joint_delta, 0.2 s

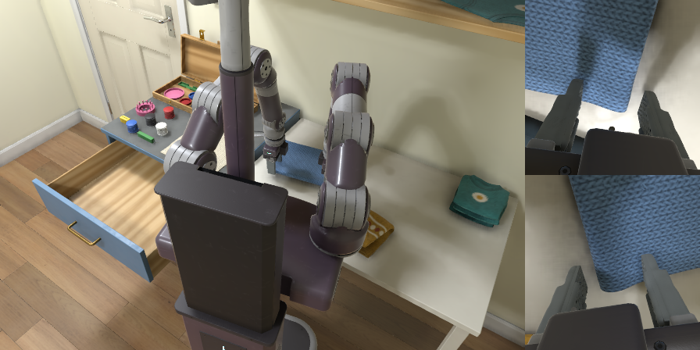R joints -13 45 19 97 -9 12 -66, 469 -103 794, 12 -1 -99, 99 -4 12, 55. L joints -12 46 17 97 -7 13 -73, 477 106 793, 12 0 -99, -99 3 -12, 56. Torso joints 687. Base. Camera -557 -230 1751, 69 26 -68, 35 -94 0

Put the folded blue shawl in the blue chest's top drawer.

R501515506490491488508500 L500515506490493488507500
